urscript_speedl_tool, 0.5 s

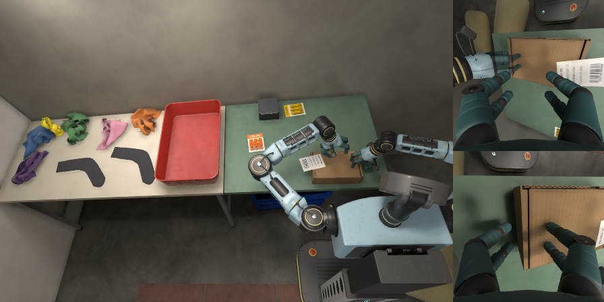R 473 1310 647, -29 96 2, -96 -29 4, 52, tips 18 -34 131, 19 34 131, -19 34 131, -19 -34 131. L 342 1171 653, 40 92 -1, -92 40 3, 54, tips 19 35 131, 19 -36 131, -19 -35 131, -19 36 131. Base. Camera 1390, -13 85 51, 99 15 0

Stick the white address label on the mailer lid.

speedl(in_tool([0.000, 0.001, 0.000, 0.00, 0.00, 0.00]), a=5) # right
rq_move(136) # right
set_thumb([0.000, 0.000, 0.000]) # right
set_index([0.000, 0.000, 0.000]) # right
set_middle([0.000, 0.002, 0.001]) # right
set_ring([0.000, 0.000, 0.000]) # right
speedl(in_tool([0.001, 0.197, -0.032, 0.63, -0.11, -0.15]), a=5) # left
rq_move(204) # left
set_thumb([0.000, -0.027, 0.000]) # left
set_index([0.000, 0.026, 0.000]) # left
set_middle([0.000, 0.022, 0.000]) # left
set_ring([0.000, -0.026, 0.000]) # left
set_base([0.000, 0.000, 0.000])
